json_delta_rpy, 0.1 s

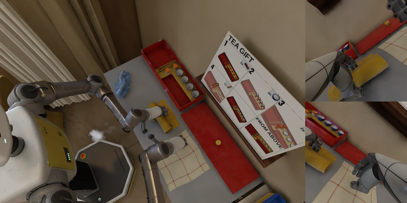R 595 -206 108, 0 0 -100, 100 1 0, 20, tips 16 33 134, 25 69 136, 6 69 135, -12 69 131. L 606 -6 34, 15 0 -99, -99 -1 -15, 63, tips 12 -11 134, 25 -91 136, 7 -90 135, -11 -91 131. Base. Camera 448 -347 1169, 14 37 -92, 88 -48 -6

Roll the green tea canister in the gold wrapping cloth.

{"left": {"position": {"x": -0.7, "y": 0.4, "z": 0.4}, "rotation": {"roll": 0.0, "pitch": -3.6, "yaw": 0.0}}}
